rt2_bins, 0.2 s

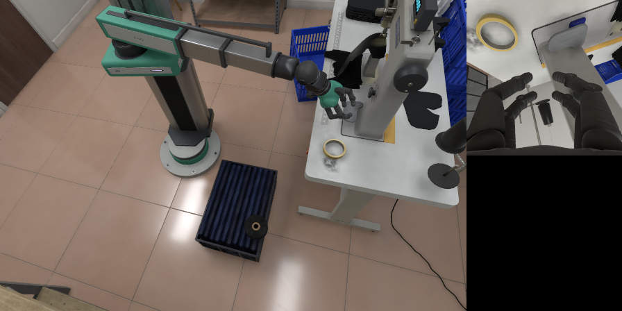R 339 906 940, -1 67 -74, -92 29 27, 31, tips 18 -26 146, 18 21 145, -18 21 146, -18 -21 146. Camera 995 647 1745, -48 -15 -86, -10 99 -12

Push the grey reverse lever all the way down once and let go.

0 106 127 134 135 101 132 194 128 128 129 128 128 128 128 129 129 128 127 129
